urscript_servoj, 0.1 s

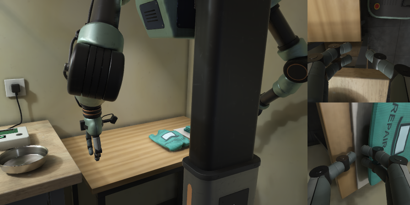R joints -30 31 80 57 -19 -32, 321 -430 38, 57 6 -82, 82 9 57, 7, tips 0 -13 146, 12 11 146, -12 12 146. L joints -45 18 125 15 -71 10, 208 276 142, 14 -5 -99, -99 1 -14, 22, tips 0 20 145, 12 -19 147, -12 -19 146. Torso joints 909. Base. Camera -580 445 520, 87 -43 -24, -44 -90 1
servoj([-0.5229, 0.5371, 1.4004, 0.9907, -0.3291, -0.5508]) # right
rq_move(240) # right
set_thumb([0.000, -0.013, 0.146]) # right
set_index([0.012, 0.011, 0.146]) # right
set_middle([-0.012, 0.012, 0.146]) # right
servoj([-0.7870, 0.3218, 2.1866, 0.2587, -1.2318, 0.1704]) # left
rq_move(210) # left
set_thumb([0.000, 0.020, 0.145]) # left
set_index([0.012, -0.019, 0.147]) # left
set_middle([-0.012, -0.019, 0.146]) # left
set_torso([0.909])
set_base([0.000, 0.000, 0.0000])

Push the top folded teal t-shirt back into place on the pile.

servoj([-0.5232, 0.5366, 1.4033, 0.9830, -0.3306, -0.5433]) # right
rq_move(239) # right
set_index([0.012, 0.012, 0.147]) # right
rq_move(209) # left
set_thumb([0.000, 0.021, 0.145]) # left
set_index([0.012, -0.020, 0.147]) # left
